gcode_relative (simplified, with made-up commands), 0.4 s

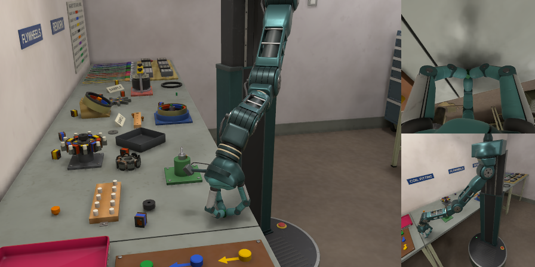R 441 -439 787, -1 0 -100, -36 93 0, 7, tips 0 -12 136, 11 6 136, -10 6 136. Base. Camera 1178 -875 1321, -84 42 -34, 46 89 -2

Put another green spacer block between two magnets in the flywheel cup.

G91 G1 X-0.3 Y10.8 Z27.9 A0.0 B0.0 C-1.0 S0.0
M100 (thumb) 0.0 5.1 -3.5
M100 (index) -6.6 -3.9 -6.0
M100 (middle) 7.0 -3.8 -6.0
